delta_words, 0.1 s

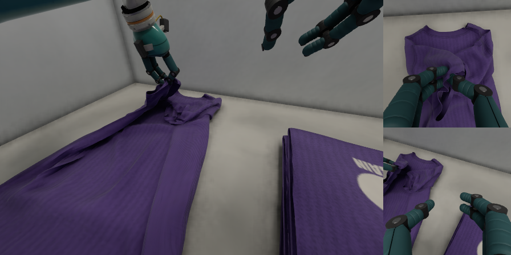R 152 15 235, -3 82 57, 100 1 5, 46, tips 0 -32 146, 12 31 147, -12 31 147. L -74 130 400, 19 91 36, 88 0 -47, 0, tips 0 5 142, 12 -7 145, -12 -6 144. Base. Head 10 38. Camera 246, 0 62 79, 100 0 0

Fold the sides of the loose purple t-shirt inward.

R right 0 open 1t500500500i500500500m500499500 L right 12 down 12 near 4 cw 1t500477486i500520490m500519490 B500500500
